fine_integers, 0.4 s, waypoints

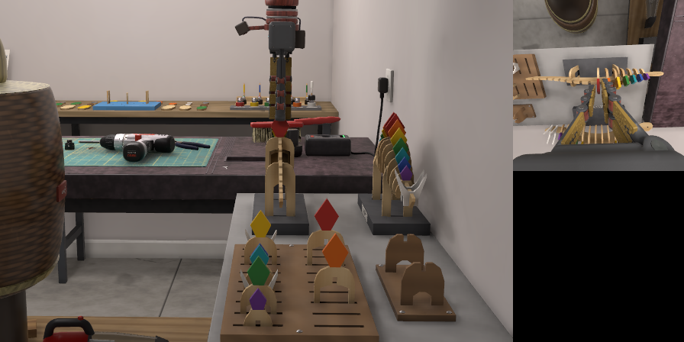R 600 237 207, -1 0 -100, 3 100 0, 13. Camera 527 -1311 382, 2 98 -19, 100 -2 0
59980,23660,20674,-462,-31305,7,1298

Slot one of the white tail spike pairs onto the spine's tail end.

59348,19728,24159,-462,-31328,-16,1801
